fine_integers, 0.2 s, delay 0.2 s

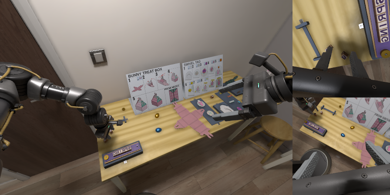R 407 -214 445, 36 50 -79, 90 -42 15, 110. L 450 234 109, 17 -3 -98, -98 12 -18, 42. Base. Camera 131 6 724, 71 5 -70, 7 -100 0
40737,-21427,44520,-22989,-15488,-8989,11000,45049,23414,10870,-20080,22635,-2166,4205,0,0,0

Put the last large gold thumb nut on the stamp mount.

40754,-21460,44509,-22989,-15488,-8989,11000,50974,23400,10456,-23300,18860,-3602,4205,21,0,-2
